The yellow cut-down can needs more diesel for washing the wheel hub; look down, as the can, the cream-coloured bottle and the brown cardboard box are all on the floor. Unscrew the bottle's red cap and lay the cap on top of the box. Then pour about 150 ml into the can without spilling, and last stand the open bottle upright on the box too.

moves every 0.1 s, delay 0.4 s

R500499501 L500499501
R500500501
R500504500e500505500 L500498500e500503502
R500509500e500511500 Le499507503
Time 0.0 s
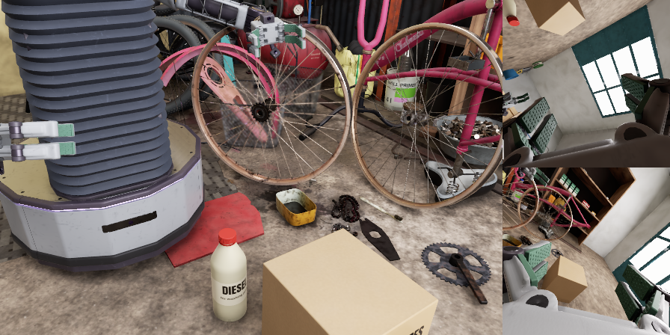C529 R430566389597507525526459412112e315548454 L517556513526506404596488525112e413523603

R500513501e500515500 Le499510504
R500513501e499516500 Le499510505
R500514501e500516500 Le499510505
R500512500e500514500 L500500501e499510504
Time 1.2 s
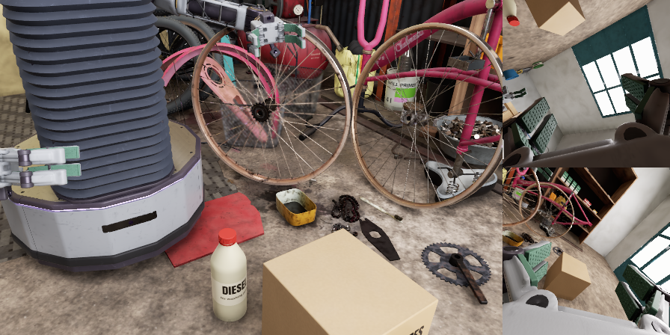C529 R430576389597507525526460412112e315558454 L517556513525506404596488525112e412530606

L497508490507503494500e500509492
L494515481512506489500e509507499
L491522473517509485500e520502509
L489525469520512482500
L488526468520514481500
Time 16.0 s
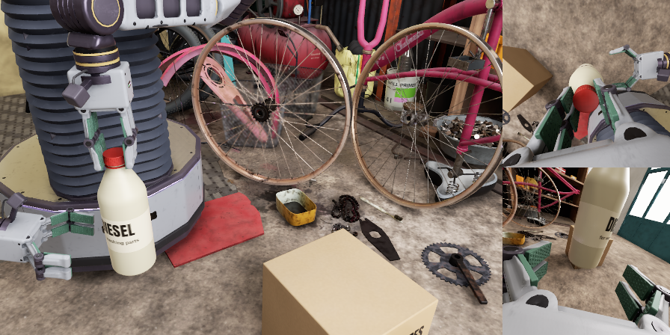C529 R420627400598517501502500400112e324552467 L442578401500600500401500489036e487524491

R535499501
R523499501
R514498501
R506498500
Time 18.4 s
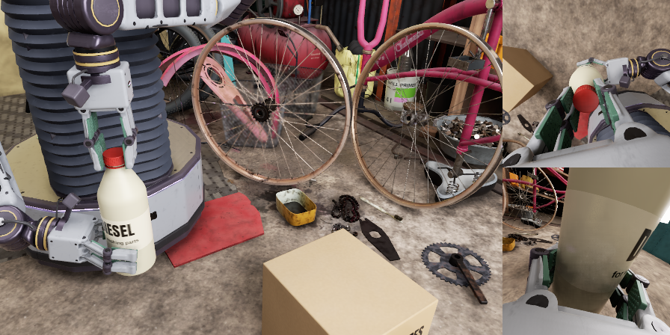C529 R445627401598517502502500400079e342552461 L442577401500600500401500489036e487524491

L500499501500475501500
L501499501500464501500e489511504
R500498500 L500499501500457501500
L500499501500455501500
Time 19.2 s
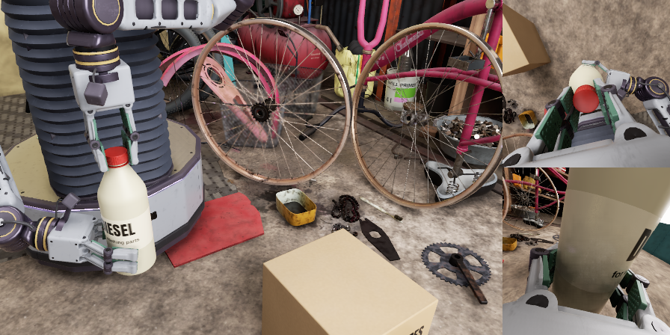C529 R445626401598517503503500400079e342552460 L442577400500600500417500444036e483528492

L500498501499453500500
L500499501499454500500e480511505
L501499501499453500500
L500499501499452500500
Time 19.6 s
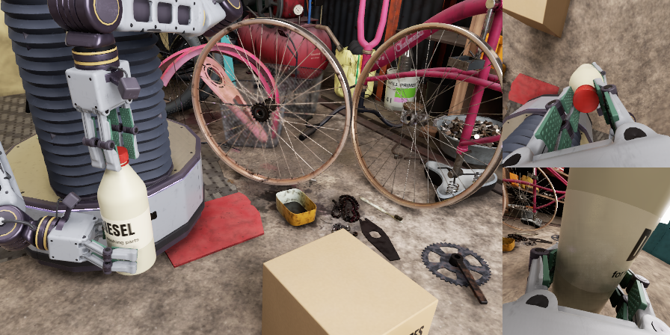C529 R445626401599517502502500400079e342551461 L442577401500600500471500404036e477532494

L500499501499452500500e478508504
L500499501499455500500
L500499501499457499500
L501499501500458499500
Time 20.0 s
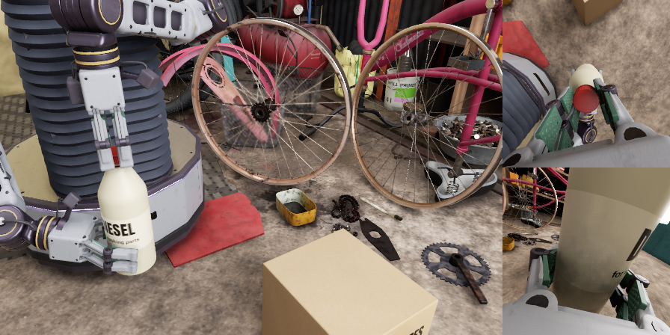C529 R445626401599517502502499400079e342551461 L442577401500600500541501409036e469537496

L501499501499459499500
R500497500 L501499501499460499500
L500499501500459499500
L500499501500459499500
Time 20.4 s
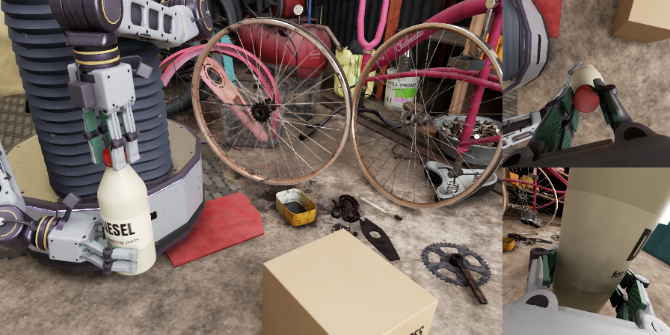C529 R445626401599517502502499400079e342551461 L442577401499600500590501455036e461540497

L500499502500459499500
L501499502500459499500
L501499501500459499500
L500500501500459499500
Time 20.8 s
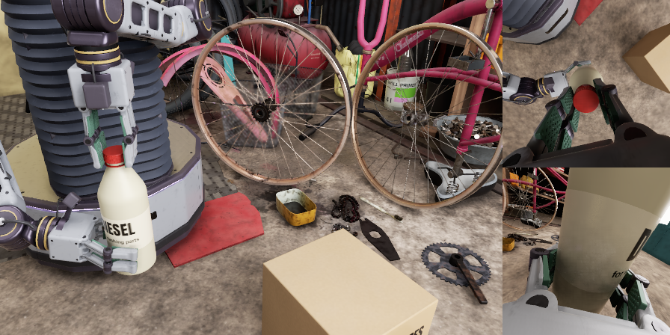C529 R445626401599517502502499400079e342551461 L442577400499600500599501516036e461540497

L500500501500459499500
L500499501501459499500
L500499501501459499500
L500499502500459499500
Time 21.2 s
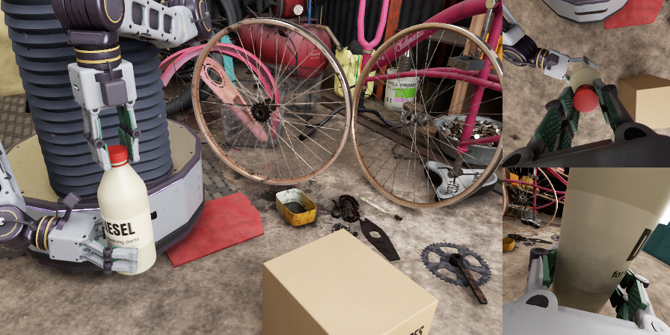C529 R445626401599516502502499400079e342551461 L442576401498600500571501570036e461540498

L500500502500459499500
L500500501501459499500
L500500501501462500500e504497496
L500499501500468500500e509497497
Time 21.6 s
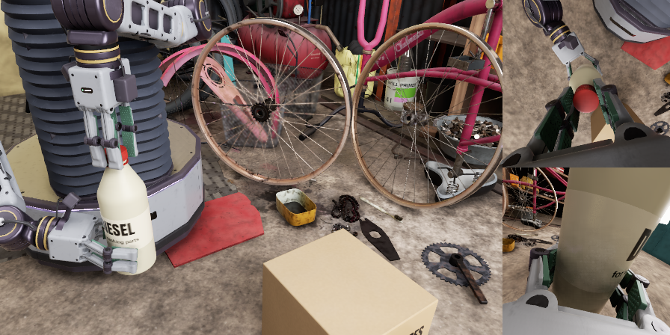C529 R445626401599516502502500400079e342551461 L442576400499600499517501598036e461540498

L500501501500478500518e509497498
L500501501500489500500
hold
hold
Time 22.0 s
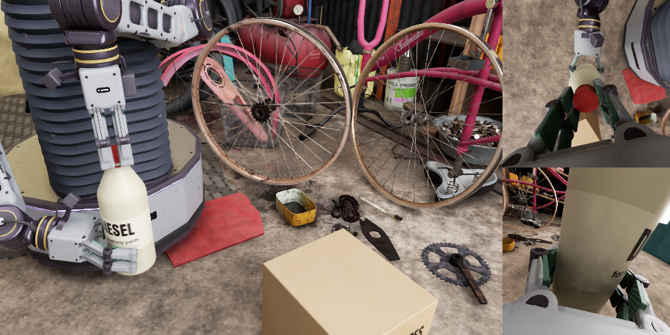C529 R445626401599517502502500400079e342551461 L442576401500600500458500591036e462539498

L499497500498501502500
L499496499495501506500e512501506
L498496499492500512500e521502512
L497494498488500517500e526504520
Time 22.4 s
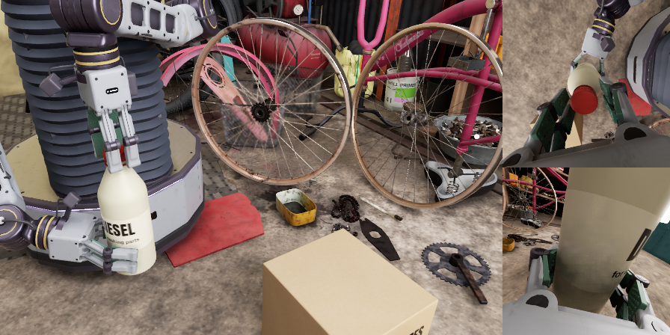C529 R445626400598517502502500400079e342552461 L442577401500600500440500580054e464539497

L497493499485500520500e528506527
L498493500484501522500e521509531
L499494501484501522500
L501495502484500522500
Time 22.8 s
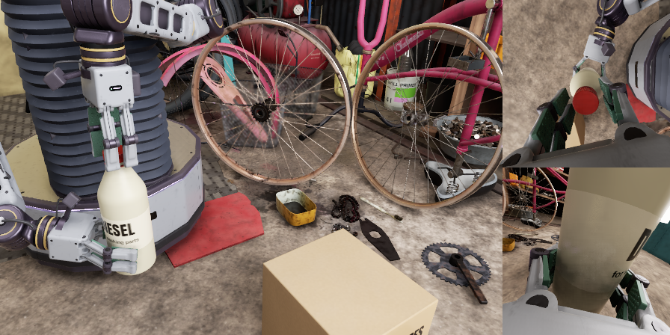C529 R445626401598517502502500400079e342552461 L442576400491599493440500580054e468540500

L502496502486500520500
L503497502489500515500
L502497501492500510478
hold
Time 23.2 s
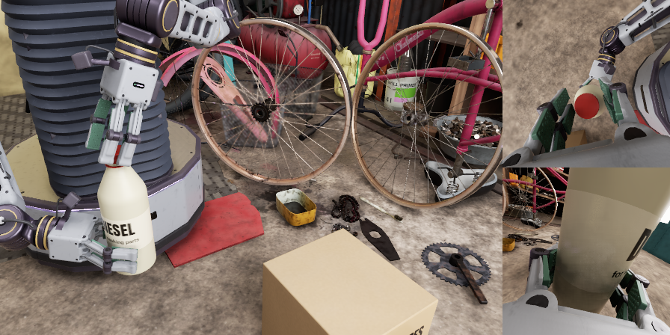C529 R445626401598517502502500400079e341552461 L441574400462588472441500581054e477544513

hold
hold
hold
hold
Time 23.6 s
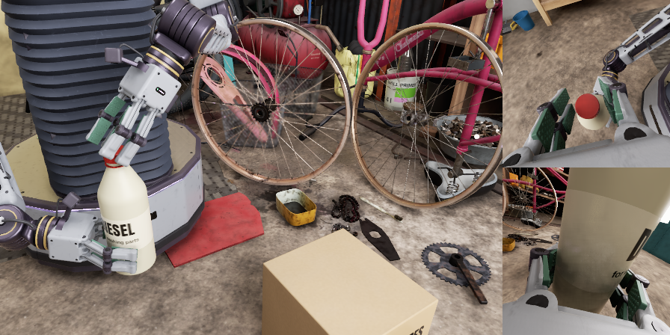C529 R445626401598517502502500400079e341552461 L441573400444572459441500581054e475547523

hold
L500497501500500500490
L500496501
L500495501
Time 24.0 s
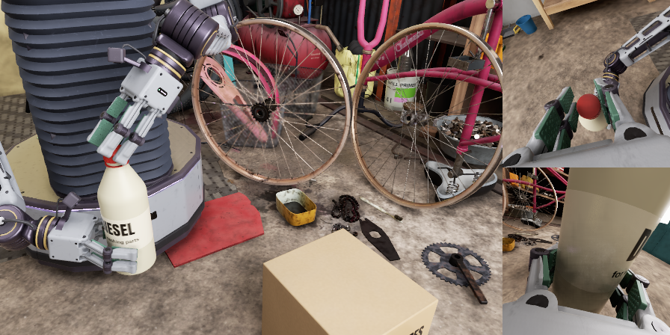C529 R445626401599517502502500400079e342552461 L441573400443571458441500581038e475547524

L500496501
L500497501
hold
hold
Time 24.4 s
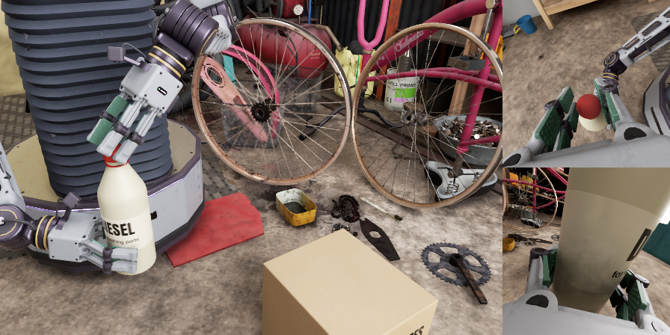C529 R445626401599517502502500400079e342552461 L441572400443571458441500581038e475547524

L500490501
L503482501500499500500
L516479501500495500500
L531482500500491500500
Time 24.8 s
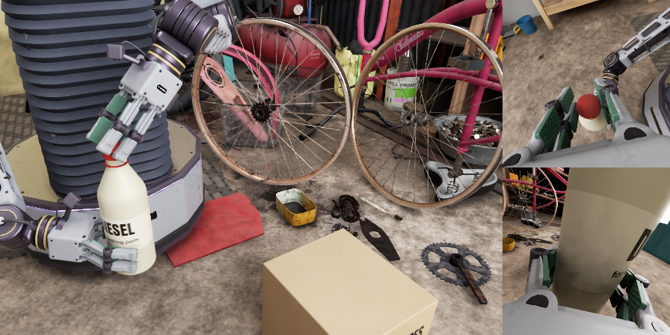C529 R445626401599517502502500400079e342552461 L441572400443571458441500581038e475547524

L543491500499487501500
L550502500499484501500
L551514500500483500500
L549523500500483499500
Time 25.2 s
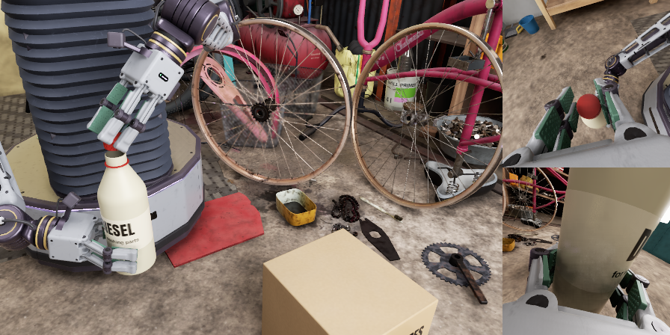C529 R445626401598517502502500400079e342552461 L444566400445571456438500578038e477547524

L546530500499484499500
L544534501499485500500
L542535501500485500500
L542535500500485499500
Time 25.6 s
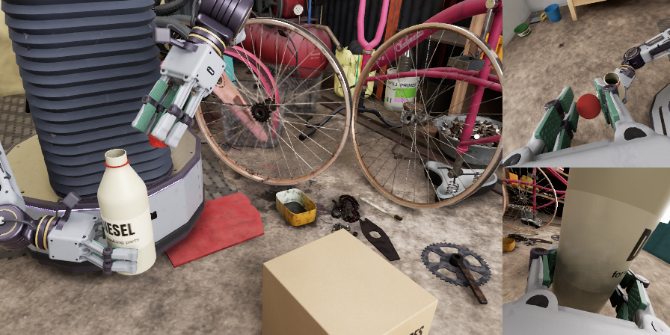C529 R445626401598517502502500400079e342552461 L464567400455571445422499563038e480547529

L542535500500485499500
L542535501500485500500
L541535501500485499500
L541536501500486499500
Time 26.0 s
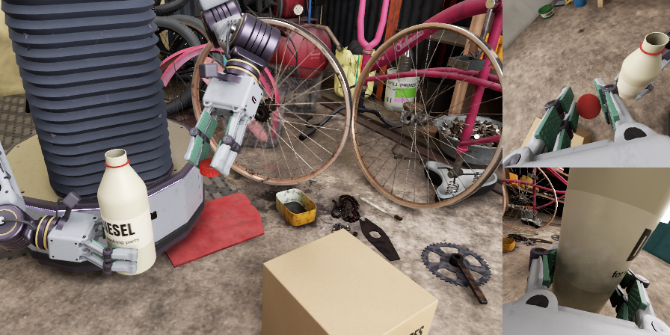C529 R445626401598517502502500400079e341552461 L484581400468570436410499544038e480548534

L539537501500487499500
L536539501500488499500
L529542500500491499500
L523544500500494500500
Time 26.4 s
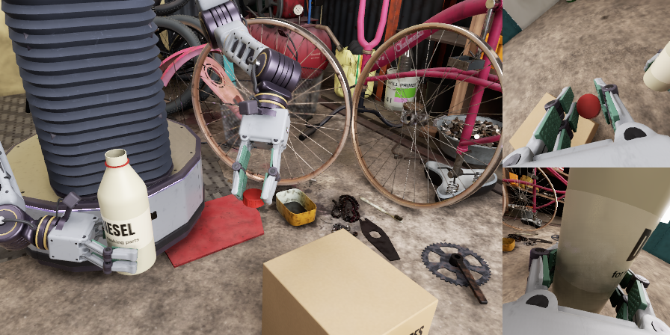C529 R445626401598517502502500400079e341552461 L502597399483571431403499523038e478548534

L516540501
L510532501500499499500
L505521501
L502512500
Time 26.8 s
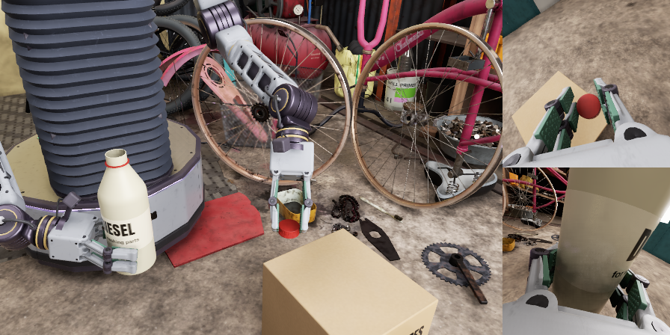C529 R445626401598517502502500400079e341552461 L518614399495571430400500507038e478547528

L500505500
hold
L500499501
hold
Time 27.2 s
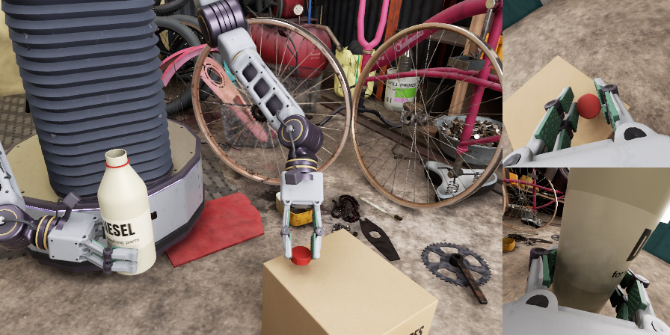C529 R445626401598517502502500400079e341552461 L524629399497570429400500504038e480544519

hold
L499500500
L499502500
L500503500
L500503501
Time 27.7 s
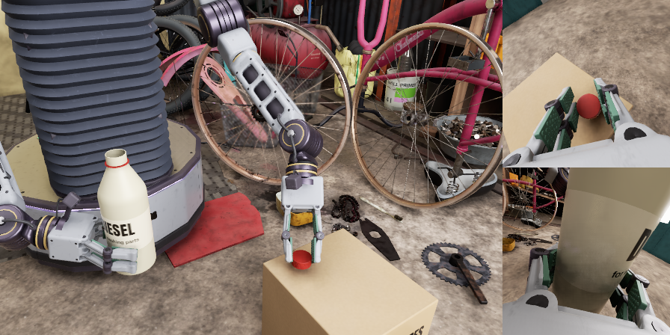C529 R445626401598517502502500400079e341552461 L524631399497571429400500504038e480544518

L500503501
L500502500
L500502500
L500503501
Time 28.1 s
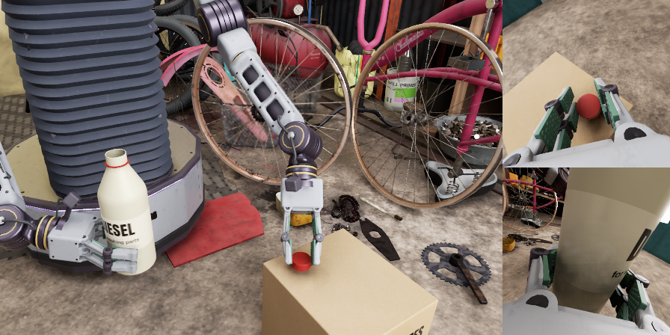C529 R445626401598517502502500400079e341552461 L524632399497571429400500504038e480543516

L500503501
L500498501
hold
hold
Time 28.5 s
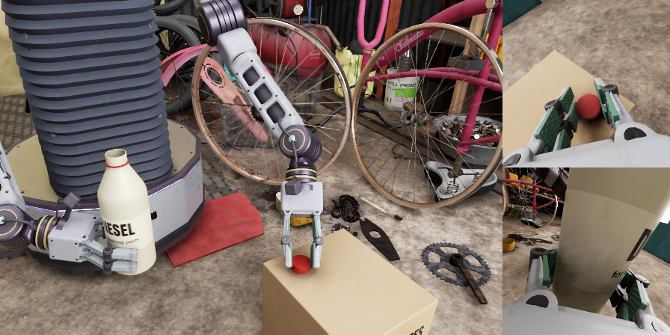C529 R445626401598517502502500400079e341552461 L524634399497571429400500504038e480543515

R500498501
L500498500
hold
R500498500 L500499501500500500528
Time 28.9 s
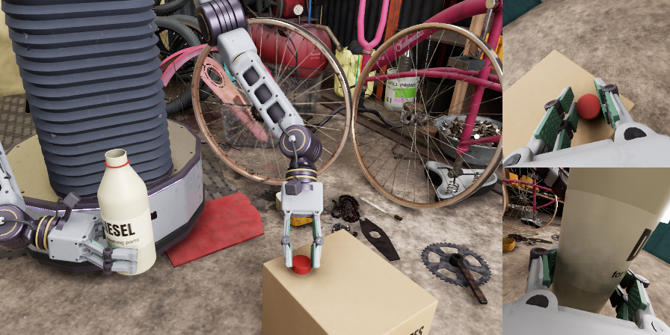C529 R445626401598517502502500400079e342552461 L524634399497571429400500504038e480543515

hold
hold
L499498500
hold
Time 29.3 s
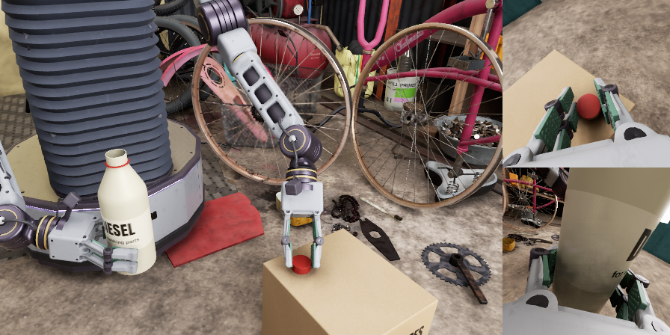C529 R445626401598517502502500400079e342552461 L524634399497571429400500504038e480543515

hold
L500497501
L500494502
L500489504
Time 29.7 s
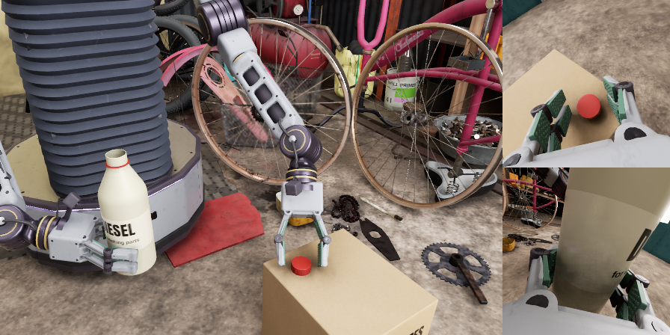C529 R445626401598517502502500400079e342552461 L524634399497571429400500504066e480543515

L500483507
L497479509499502500500
L490478509498507497500
L484480508496515492540
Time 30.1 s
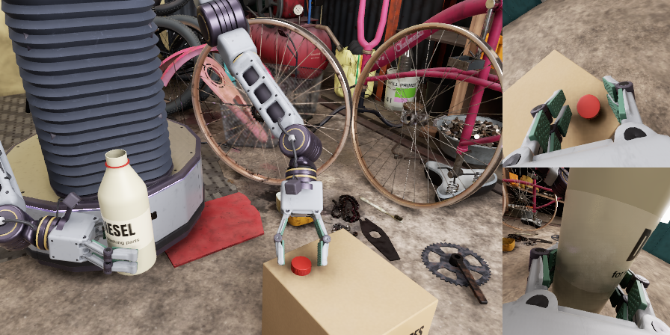C529 R445626401598517502502500400079e342552461 L524633400497571430400500504066e480543516

L479485507495524485540
L477489506493530480540
L476491505492531477538
L478490504491531477500
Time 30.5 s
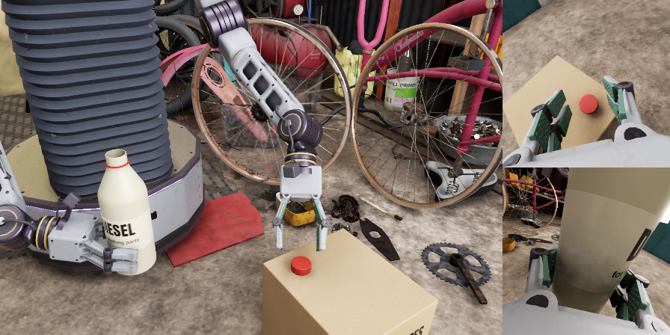C529 R445626401598517502502500400079e342552461 L522625403496570429400502508066e480546526

L479491504490530477500e514495511
L480490504489528478500e525489512
L480491505489527478500e523489510
L481491505489527478500e513493507
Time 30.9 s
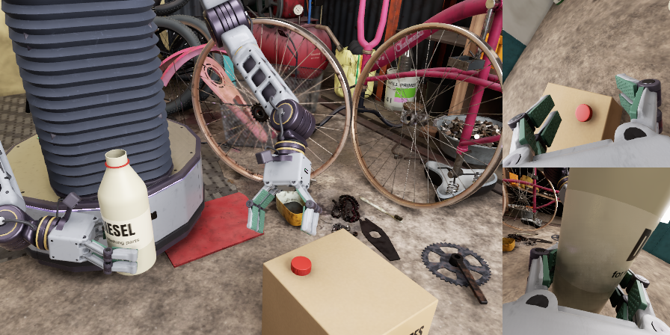C529 R445626401598517502502500400079e342552461 L512620406486566427416531544107e482547534

L480492504488526479500e507496505
L480492504487525479500
L481491505486525478500
L481491505486525478500
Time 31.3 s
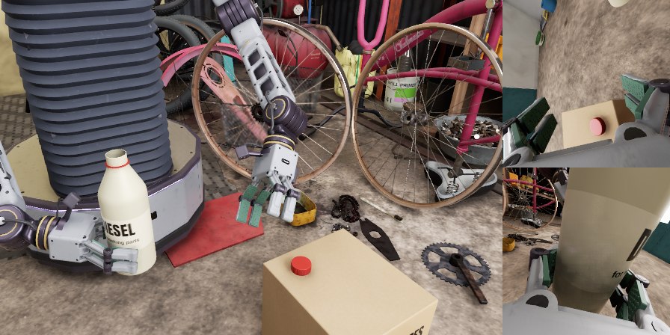C529 R445626401598517502502500400079e342552461 L503617407476562425457563565112e490543540

L481491504485524479500
L480492504484523479500
L480491504483523478500
L480491504483523478500
